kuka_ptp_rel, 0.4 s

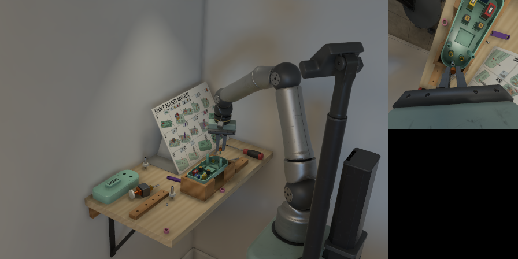R joints 34 21 11 107 -5 53 39, 472 -204 133, 0 0 -100, 87 49 0, 12. Torso joints 529. Base. Camera -376 1331 1080, 48 -75 -44, -83 -55 4

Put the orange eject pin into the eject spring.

PTP_REL {A1 -0.05, A2 0.19, A3 -0.10, A4 0.03, A5 -0.03, A6 -0.22, A7 -0.02}
GRIP(0.0)
